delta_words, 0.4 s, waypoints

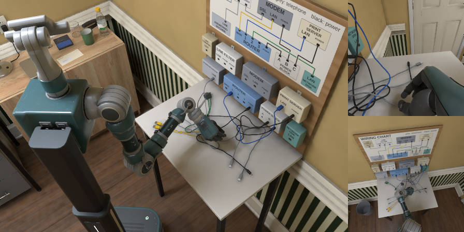R 137 1173 874, 63 76 19, 28 1 -96, 0, tips 15 36 124, 16 55 126, 7 44 74, -10 40 66, -21 39 59. Base. Camera 1248, -6 76 65, 100 8 0

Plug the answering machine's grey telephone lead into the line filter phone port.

R right 7 down 21 cw 1 tipleft 1t500505500i501496500m500500500r500500500l500500500 B500500500
